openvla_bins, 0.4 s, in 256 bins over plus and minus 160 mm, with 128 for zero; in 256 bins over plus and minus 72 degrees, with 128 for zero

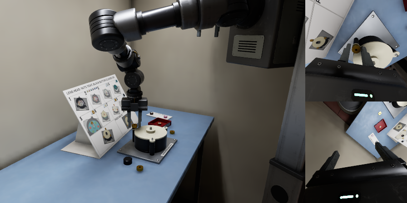R 289 -352 1145, -2 96 29, -88 12 -47, 110. L -81 103 977, -2 96 29, 100 0 7, 32. Base. Camera 479, 2 -96 -29

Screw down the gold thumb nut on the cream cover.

128 128 128 128 128 128 255 128 128 128 130 42 102 75 128 128 128
